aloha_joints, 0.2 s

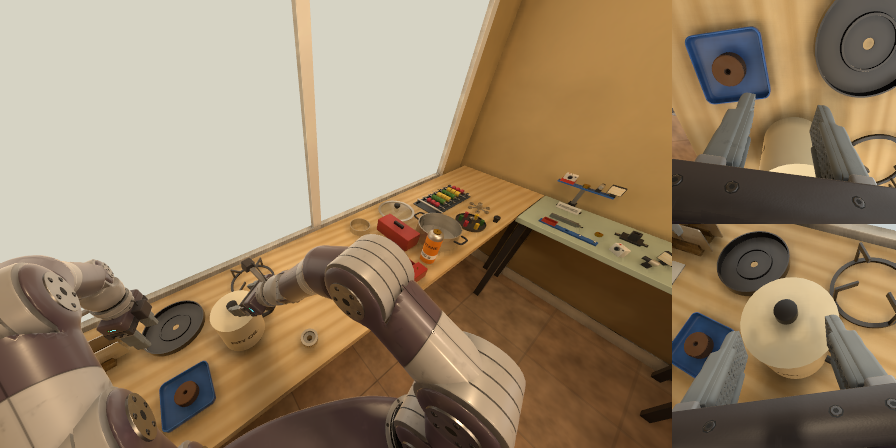R joints -36 4 46 93 124 19 40, 434 158 242, 42 64 -64, 84 -55 0, 70. L joints 32 17 25 90 0 49 -118, 401 404 221, -1 0 -100, 100 7 -1, 50. Torso joints 705. Base. Camera 25 -17 812, 76 -17 -63, -22 -98 0
[0.561, 0.292, 0.429, 1.566, -0.002, 0.860, -2.063, 0.53, -0.627, 0.069, 0.806, 1.623, 2.170, 0.338, 0.703, 0.74, 0.705, 0.000, 0.000, 0.000]

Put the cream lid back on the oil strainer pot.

[0.561, 0.293, 0.429, 1.565, -0.002, 0.860, -2.062, 0.53, -0.622, 0.062, 0.781, 1.652, 2.139, 0.337, 0.729, 0.74, 0.705, 0.000, 0.000, 0.000]
